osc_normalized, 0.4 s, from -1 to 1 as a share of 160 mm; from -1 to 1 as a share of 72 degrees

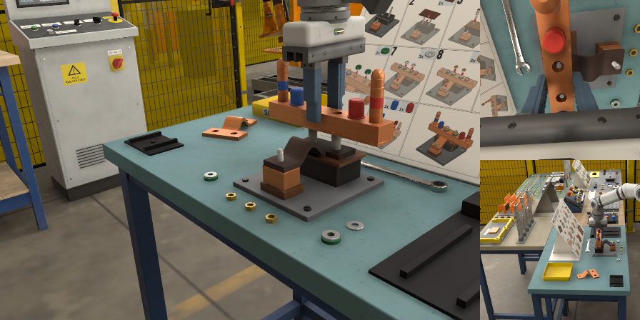R 618 -334 954, 0 0 -100, -98 -19 0, 32. Base. Camera 253 -817 1120, 40 84 -36, 89 -45 -6

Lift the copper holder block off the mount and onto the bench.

[-0.009, 0.044, 0.206, -0.003, -0.003, -0.035, 1.00, 0.000, 0.000, 0.000]
